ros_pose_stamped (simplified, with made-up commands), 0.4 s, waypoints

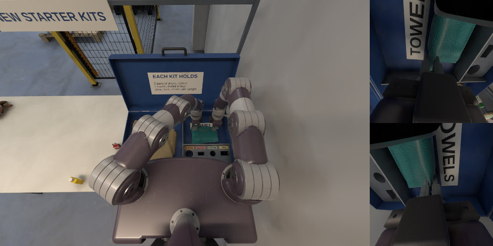R 446 -203 854, -18 0 -98, 98 1 -18, 9. L 449 -69 855, -17 0 -99, -99 0 17, 12. Base. Head 0 62. Camera 9 -2 1764, 47 0 -88, 0 -100 0
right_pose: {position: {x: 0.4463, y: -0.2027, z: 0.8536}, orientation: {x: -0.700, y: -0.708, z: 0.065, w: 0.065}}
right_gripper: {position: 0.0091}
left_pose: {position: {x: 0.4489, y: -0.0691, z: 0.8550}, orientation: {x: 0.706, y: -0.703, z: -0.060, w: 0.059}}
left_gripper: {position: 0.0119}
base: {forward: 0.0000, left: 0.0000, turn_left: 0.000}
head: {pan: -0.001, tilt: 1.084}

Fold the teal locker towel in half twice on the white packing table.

right_pose: {position: {x: 0.4594, y: -0.2028, z: 0.8354}, orientation: {x: -0.700, y: -0.708, z: 0.065, w: 0.065}}
right_gripper: {position: 0.0051}
left_pose: {position: {x: 0.4624, y: -0.0693, z: 0.8358}, orientation: {x: 0.707, y: -0.703, z: -0.053, w: 0.052}}
left_gripper: {position: 0.0066}
base: {forward: 0.0000, left: -0.0003, turn_left: 0.000}
